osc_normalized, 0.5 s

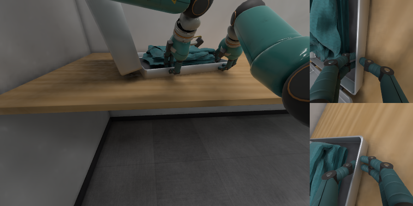R 758 -223 30, 67 -17 -73, -64 -62 -44, 5, tips 0 -17 144, 12 5 145, -12 5 145. L 640 12 31, 51 18 -84, -75 -39 -54, 1, tips 0 3 143, 12 -15 146, -12 -14 146. Base. Head 8 34. Camera 188 14 171, 82 12 -56, 14 -99 0

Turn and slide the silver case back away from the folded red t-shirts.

[0.066, -0.034, 0.000, 0.000, -0.002, 0.076, 1.00, 0.000, 0.000, 0.000, 0.000, 0.000, 0.000, 0.000, 0.000, 0.000, 0.008, -0.069, 0.000, -0.009, -0.002, 0.073, 1.00, 0.000, 0.000, 0.000, 0.000, 0.000, 0.000, 0.000, 0.000, 0.000, 0.000, 0.000, 0.000, 0.000, 0.000]
